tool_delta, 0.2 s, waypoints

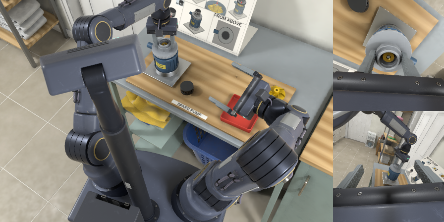R 101 882 681, -74 7 67, 59 -42 69, 110. L -94 1079 1040, 0 100 0, -99 0 16, 54. Camera 1244, -7 83 56, 100 8 0

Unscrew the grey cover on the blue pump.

R500500500 L500500501500500448490
